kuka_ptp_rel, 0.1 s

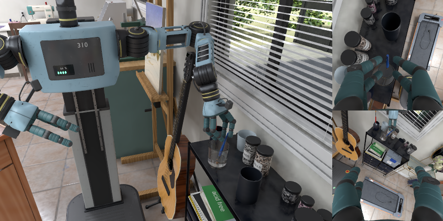R joints 48 35 -35 108 92 -80 23, 465 -29 1110, 4 78 -62, 85 31 43, 112, tips 19 -66 131, 19 66 131, -19 66 131, -19 -66 131. L joints 76 102 -90 125 -117 62 -46, 407 459 970, 38 19 -91, 24 -97 -10, 21, tips 19 19 131, 19 -19 131, -19 -19 131, -19 19 131. Torso joints 746. Camera 1036 68 1455, -84 25 -47, 29 96 -1

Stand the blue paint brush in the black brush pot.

R: PTP_REL {A1 -0.01, A2 0.02, A3 0.01, A4 0.05, A5 0.00, A6 0.00, A7 0.02}
L: PTP_REL {A1 0.03, A2 -0.51, A3 0.25, A4 -0.38, A5 0.53, A6 0.85, A7 0.40}
L: GRIP(14.4)
